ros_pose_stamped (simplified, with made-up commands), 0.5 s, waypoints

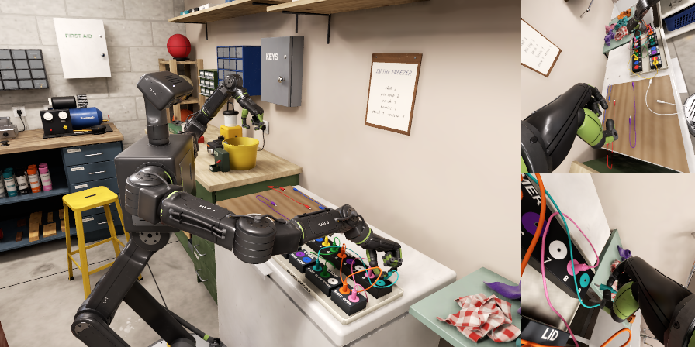R 706 -219 85, 29 -47 -83, 87 50 1, 1, tips 18 34 106, 19 56 108, 6 45 63, -10 42 56, -22 41 51. L 302 400 367, -1 0 -100, -87 50 0, 12, tips 18 -28 106, 18 -66 108, 7 -44 74, -10 -40 66, -22 -39 59. Base. Camera 340 -1010 686, 0 94 -34, 100 0 0
right_pose: {position: {x: 0.7062, y: -0.2194, z: 0.0853}, orientation: {x: 0.480, y: 0.828, z: -0.139, w: 0.254}}
right_gripper: {position: 0.0013}
right_thumb: {thumb_x: 0.0178, thumb_y: 0.0343, thumb_z: 0.1062}
right_index: {index_x: 0.0185, index_y: 0.0563, index_z: 0.1079}
right_middle: {middle_x: 0.0064, middle_y: 0.0448, middle_z: 0.0630}
right_ring: {ring_x: -0.0096, ring_y: 0.0421, ring_z: 0.0561}
right_little: {little_x: -0.0218, little_y: 0.0413, little_z: 0.0511}
left_pose: {position: {x: 0.3016, y: 0.4000, z: 0.3670}, orientation: {x: 0.501, y: -0.865, z: 0.000, w: 0.004}}
left_gripper: {position: 0.0116}
left_thumb: {thumb_x: 0.0175, thumb_y: -0.0281, thumb_z: 0.1063}
left_index: {index_x: 0.0176, index_y: -0.0658, index_z: 0.1079}
left_middle: {middle_x: 0.0065, middle_y: -0.0436, middle_z: 0.0740}
left_ring: {ring_x: -0.0097, ring_y: -0.0400, ring_z: 0.0658}
left_little: {little_x: -0.0216, little_y: -0.0395, little_z: 0.0591}
base: {forward: 0.0000, left: 0.0000, turn_left: 0.000}

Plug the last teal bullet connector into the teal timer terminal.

right_pose: {position: {x: 0.7007, y: -0.2126, z: 0.0820}, orientation: {x: 0.481, y: 0.828, z: -0.139, w: 0.254}}
right_gripper: {position: 0.0004}
right_thumb: {thumb_x: 0.0181, thumb_y: 0.0421, thumb_z: 0.1019}
right_index: {index_x: 0.0199, index_y: 0.0484, index_z: 0.1035}
right_middle: {middle_x: 0.0065, middle_y: 0.0448, middle_z: 0.0629}
right_ring: {ring_x: -0.0097, ring_y: 0.0422, ring_z: 0.0558}
right_little: {little_x: -0.0212, little_y: 0.0405, little_z: 0.0513}
left_pose: {position: {x: 0.3018, y: 0.4001, z: 0.3670}, orientation: {x: 0.501, y: -0.865, z: 0.000, w: 0.004}}
left_gripper: {position: 0.0117}
left_thumb: {thumb_x: 0.0180, thumb_y: -0.0280, thumb_z: 0.1066}
left_index: {index_x: 0.0181, index_y: -0.0657, index_z: 0.1078}
left_middle: {middle_x: 0.0065, middle_y: -0.0440, middle_z: 0.0736}
left_ring: {ring_x: -0.0098, ring_y: -0.0402, ring_z: 0.0651}
left_little: {little_x: -0.0213, little_y: -0.0396, little_z: 0.0583}
